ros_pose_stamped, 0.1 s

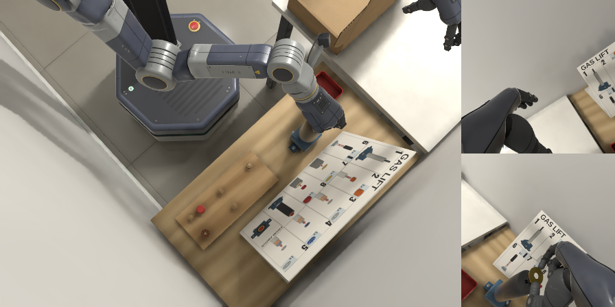R 578 17 254, 4 0 -100, 100 9 4, 15, tips 18 26 107, 17 67 108, 6 45 62, -10 43 56, -22 42 50. L 619 274 405, 0 0 -100, -100 0 0, 96, tips 15 12 123, 21 -106 124, 4 -106 125, -13 -107 122, -28 -104 102. Camera 613 -333 1351, -12 13 -98, 73 68 0
right_pose: {position: {x: 0.5779, y: 0.0171, z: 0.2544}, orientation: {x: 0.673, y: 0.739, z: 0.014, w: 0.012}}
right_gripper: {position: 0.0153}
right_thumb: {thumb_x: 0.0176, thumb_y: 0.0257, thumb_z: 0.1069}
right_index: {index_x: 0.0174, index_y: 0.0665, index_z: 0.1083}
right_middle: {middle_x: 0.0061, middle_y: 0.0454, middle_z: 0.0624}
right_ring: {ring_x: -0.0101, ring_y: 0.0431, ring_z: 0.0558}
right_little: {little_x: -0.0220, little_y: 0.0418, little_z: 0.0505}
left_pose: {position: {x: 0.6185, y: 0.2743, z: 0.4053}, orientation: {x: 0.707, y: -0.707, z: -0.001, w: 0.001}}
left_gripper: {position: 0.0960}
left_thumb: {thumb_x: 0.0150, thumb_y: 0.0120, thumb_z: 0.1231}
left_index: {index_x: 0.0211, index_y: -0.1056, index_z: 0.1242}
left_middle: {middle_x: 0.0040, middle_y: -0.1062, middle_z: 0.1253}
left_ring: {ring_x: -0.0126, ring_y: -0.1069, ring_z: 0.1215}
left_little: {little_x: -0.0282, little_y: -0.1044, little_z: 0.1022}

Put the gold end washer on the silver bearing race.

right_pose: {position: {x: 0.5778, y: 0.0168, z: 0.2517}, orientation: {x: 0.673, y: 0.739, z: 0.014, w: 0.012}}
right_gripper: {position: 0.0000}
right_thumb: {thumb_x: 0.0179, thumb_y: 0.0305, thumb_z: 0.1050}
right_index: {index_x: 0.0185, index_y: 0.0599, index_z: 0.1057}
right_middle: {middle_x: 0.0061, middle_y: 0.0446, middle_z: 0.0631}
right_ring: {ring_x: -0.0104, ring_y: 0.0425, ring_z: 0.0561}
right_little: {little_x: -0.0214, little_y: 0.0414, little_z: 0.0508}
left_pose: {position: {x: 0.6186, y: 0.2744, z: 0.4052}, orientation: {x: 0.707, y: -0.707, z: -0.001, w: 0.000}}
